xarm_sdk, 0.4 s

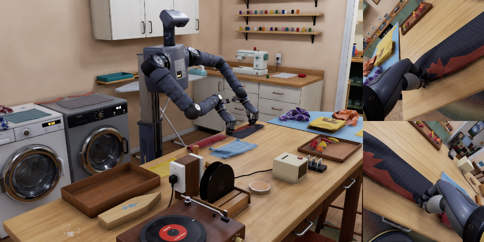R 401 122 15, -1 0 -100, 96 -27 -1, 0, tips 14 41 125, 21 50 125, 2 49 125, -13 47 122, -27 49 109. L 468 349 16, 0 1 -100, -97 25 0, 0, tips 17 -42 126, 23 -54 127, 5 -49 126, -13 -47 122, -28 -49 109. Base. Camera 1099 -1813 734, -45 84 -30, 88 47 -2
right.set_servo_cartesian([401.4, 122.1, 15.1, -179.6, 0.0, 74.3])
right.set_gripper_position(0)
right.move_thumb(14.0, 41.1, 124.9)
right.move_index(21.4, 49.9, 125.5)
right.move_middle(1.8, 48.7, 125.4)
right.move_ring(-12.7, 47.3, 121.5)
right.move_little(-27.3, 49.1, 109.3)
left.set_servo_cartesian([468.1, 349.0, 15.9, 179.9, 0.3, -104.3])
left.set_gripper_position(0)
left.move_thumb(16.7, -41.9, 125.8)
left.move_index(23.0, -54.1, 126.8)
left.move_middle(4.8, -49.3, 126.3)
left.move_ring(-12.7, -46.8, 121.7)
left.move_little(-27.5, -48.6, 109.2)
base.move(0.0, 0.0, 0.0)

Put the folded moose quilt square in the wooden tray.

right.set_servo_cartesian([402.5, 121.7, 20.0, -179.6, 0.0, 74.3])
right.move_thumb(19.3, 77.4, 105.5)
right.move_index(18.5, 28.9, 115.8)
right.move_middle(4.7, 39.3, 120.1)
right.move_ring(-12.7, 48.0, 121.5)
right.move_little(-28.0, 49.3, 109.2)
left.set_servo_cartesian([468.2, 349.3, 19.7, 179.7, 0.2, -104.3])
left.move_thumb(20.3, -82.5, 105.1)
left.move_index(18.1, -28.8, 114.6)
left.move_middle(5.0, -37.3, 120.0)
left.move_ring(-12.7, -47.5, 121.7)
left.move_little(-27.7, -49.3, 109.2)
